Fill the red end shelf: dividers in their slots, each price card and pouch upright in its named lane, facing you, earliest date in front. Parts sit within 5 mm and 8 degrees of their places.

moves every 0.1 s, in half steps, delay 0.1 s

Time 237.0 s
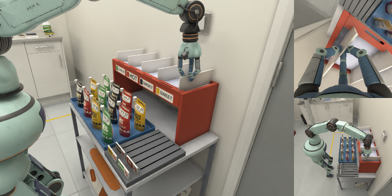C527 R546568433509600501441504581001t500489646i504504645m494504645e457486416

hold
Rt500510495i489493492m511493493
Rt500499500i499500500m501500500
Rt500498500i502501500m498501500
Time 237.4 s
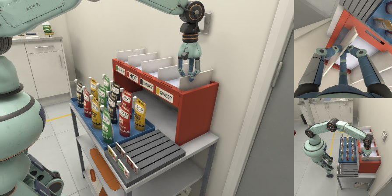C527 R546568433509600501441504581001t500489646i505505646m493505645e457486416

Rt500496500i503502500m496502500
Rt500494500i508504500m494503500
Rt500493500i509504501m494503501
Rt500497500i508503501m495502501
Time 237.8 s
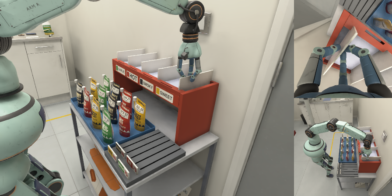C527 R546568433509600501441504581012t500483647i509507646m489507645e457486416

Rm496501501
R500490500i502500500m498501501
R500472500
R492458497500504502500
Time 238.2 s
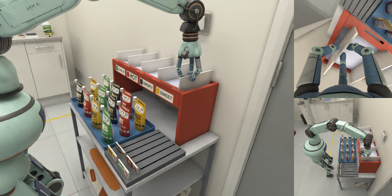C527 R546567433509600501441505581020t500481647i515509647m485509646e457485416

R479452490500510502500
R458460478502518502500
R431482465502524502500
R416504458502530502500
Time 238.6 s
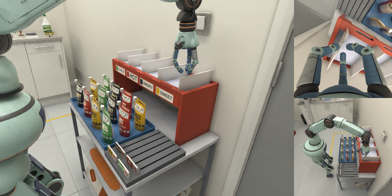C527 R539558430508600501450503587020t500481647i515509647m484509647e452477414

R414520457502534502500
R422532460502536502500
R429538465502536504500
R435544467502536504500
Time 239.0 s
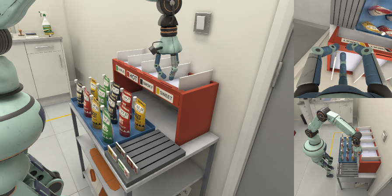C527 R521563421508600501474501597020t500481647i516509647m484509647e441461410

R441546470502536504500
R445546470502536504500
R448548473502536502500
R450550473502536502500
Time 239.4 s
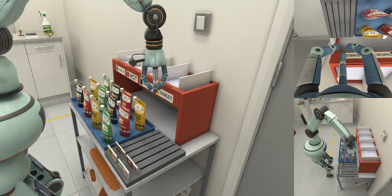C527 R508573414506600501502499600020t500481647i516509647m484509647e437457408

R452552473502536504500
R454552475502536504500
R454556475500536502500
R452558475500536502500
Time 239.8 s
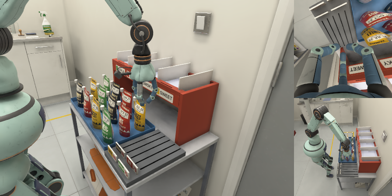C527 R497585408504600501530498595020t500481647i516509647m484509647e437457406

R454556477502536502500
R454560475502536502500
R452564473500536502500
R450568473500536502500
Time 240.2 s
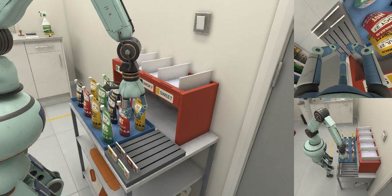C527 R487598402502600501555498584020t500481647i516509647m484509647e440460404

R448572473500536502500
R448574473498534502500
R447578471494532501500
R452570475494524501500
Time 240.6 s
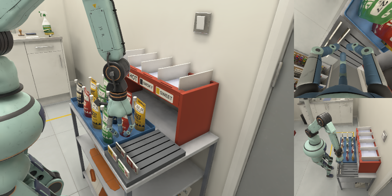C527 R475615396501600499575500566020t500481647i516509647m484509647e447467401

R466552483494516501500
R479536490496510500500
R490530497498504500500
R498522500
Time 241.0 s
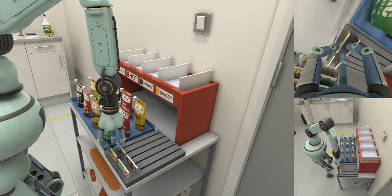C527 R469625393500600495582503557020t500481647i516509647m484509647e454476400

R500510500
hold
hold
R502510500
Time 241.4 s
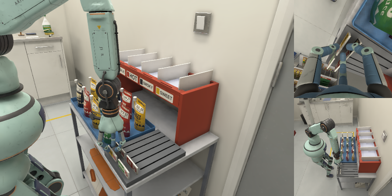C527 R469627392500600495582503557020t500481647i516509647m484509647e455479400

R502520500
R502528500
R502528500
R500518500
